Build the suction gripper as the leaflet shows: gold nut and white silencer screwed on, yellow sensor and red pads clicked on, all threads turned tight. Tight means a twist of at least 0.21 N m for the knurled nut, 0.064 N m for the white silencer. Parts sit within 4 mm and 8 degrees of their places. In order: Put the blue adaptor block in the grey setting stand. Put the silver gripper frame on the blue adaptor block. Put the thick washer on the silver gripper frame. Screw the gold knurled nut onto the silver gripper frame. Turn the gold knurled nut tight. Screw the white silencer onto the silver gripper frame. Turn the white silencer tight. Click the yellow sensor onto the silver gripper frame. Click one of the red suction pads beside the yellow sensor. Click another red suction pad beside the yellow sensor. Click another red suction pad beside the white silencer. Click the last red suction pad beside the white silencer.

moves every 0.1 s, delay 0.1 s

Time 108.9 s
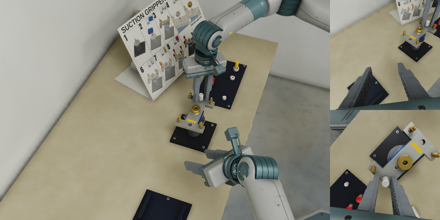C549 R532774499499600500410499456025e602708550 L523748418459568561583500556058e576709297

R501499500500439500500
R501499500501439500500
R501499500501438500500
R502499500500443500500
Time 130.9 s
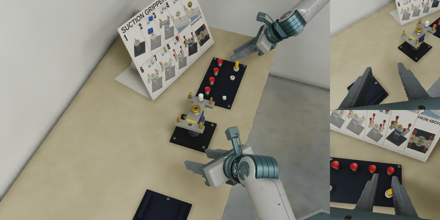C549 R569784564436573522533501595030e682712596 L524748419459568561583500556058e576709297

R504530505e508518502
R501523501
R501514499
hold
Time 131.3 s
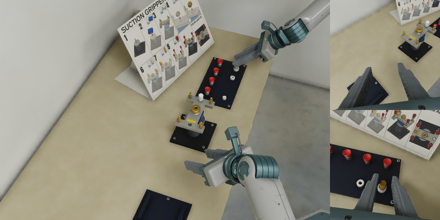C549 R570795566432571519527500596030e684717596 L523748419459568561583500556058e575708297

hold
R501500500
hold
hold
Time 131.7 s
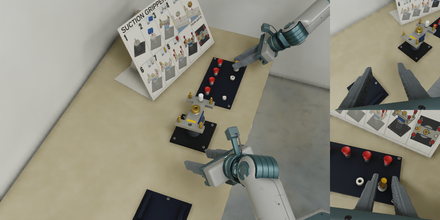C549 R570796566432571519527500596030e684718596 L523748419459568561583500556058e575708297

hold
hold
R501498499
R500498498
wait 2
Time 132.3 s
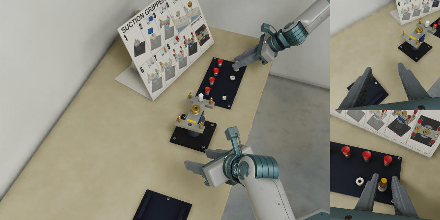C549 R570796566432571519527500596030e683718596 L523748419459568561583500556058e575708297

hold
R501498499
R502497498500500500470
hold
hold
